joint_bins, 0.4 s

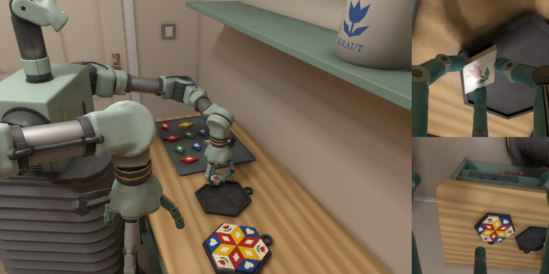R joints -16 119 26 120 -92 99 99, 355 -373 284, 0 0 -100, 0 100 0, 142, tips 0 -82 147, 71 41 147, -71 41 147. L joints 76 28 -84 93 -138 109 22, 518 123 44, 0 0 -100, 99 -13 0, 41, tips 0 27 146, 26 -15 147, -24 -14 147. Torso joints 394. Base. Camera 468 -773 749, 0 86 -51, 100 2 4

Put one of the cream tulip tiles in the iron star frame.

128 128 128 128 128 128 128 255 128 128 128 128 128 128 128 128 128 125 130 127 129 127 125 129 47 128 131 129 132 126 130 125 126 130 128 128 128 128
